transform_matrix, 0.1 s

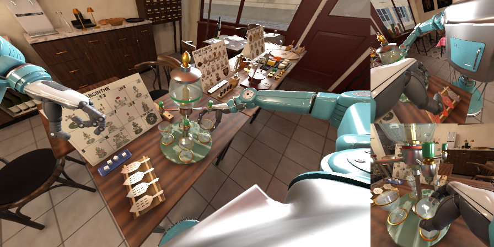R 458 -304 121, -21 61 -77, 94 33 0, 54, tips 15 10 124, 24 79 126, 6 77 125. L 420 105 328, -46 13 -88, 26 97 1, 34, tips 15 -13 111, 16 -81 111, 6 -43 74. Base. Camera 149 -36 573, 60 -30 -74, -45 -89 0
right matrix: -0.254 0.944 -0.211 0.458 0.722 0.330 0.608 -0.304 0.644 0.002 -0.765 0.121; gripper: 0.054; thumb: 0.015 0.010 0.124; index: 0.024 0.079 0.126; middle: 0.006 0.077 0.125
left matrix: -0.850 0.256 -0.460 0.420 0.222 0.967 0.127 0.105 0.478 0.006 -0.879 0.328; gripper: 0.034; thumb: 0.015 -0.013 0.111; index: 0.016 -0.081 0.111; middle: 0.006 -0.043 0.074
base: 0.000 0.000 0.000

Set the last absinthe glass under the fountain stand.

right matrix: -0.256 0.944 -0.209 0.458 0.717 0.330 0.614 -0.307 0.649 0.008 -0.761 0.113; gripper: 0.039; thumb: 0.016 0.021 0.123; index: 0.023 0.074 0.125; middle: 0.006 0.072 0.124
left index: 0.016 -0.081 0.112
